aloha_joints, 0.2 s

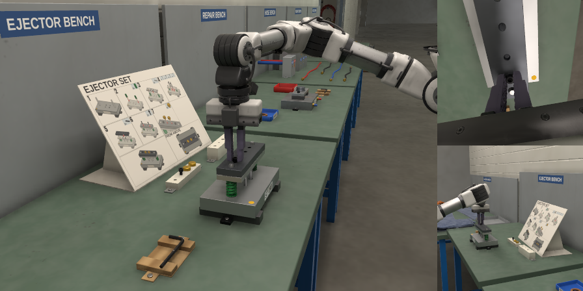R joints -9 112 -95 84 -67 88 163, 587 444 135, -1 -1 -100, -95 -31 2, 12. Torso joints 612. Base. Camera 158 1130 435, 54 -78 -32, -83 -56 -2
[-0.149, 1.947, -1.660, 1.474, -1.173, 1.532, 2.852, 0.11, 0.612, 0.000, 0.000, 0.000]

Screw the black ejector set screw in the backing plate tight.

[-0.147, 1.947, -1.660, 1.476, -1.173, 1.529, 2.861, 0.24, 0.612, 0.000, 0.000, 0.000]
